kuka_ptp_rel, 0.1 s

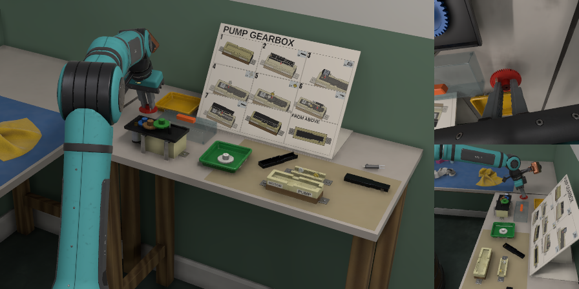R joints -31 24 82 -8 54 21, 845 447 60, 34 8 -94, -24 97 -1, 14. Camera -618 -743 986, 73 47 -49, 56 -83 3

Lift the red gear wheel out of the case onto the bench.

PTP_REL {A1 0.00, A2 0.08, A3 0.20, A4 -0.04, A5 -0.29, A6 0.06}
GRIP(0.0)
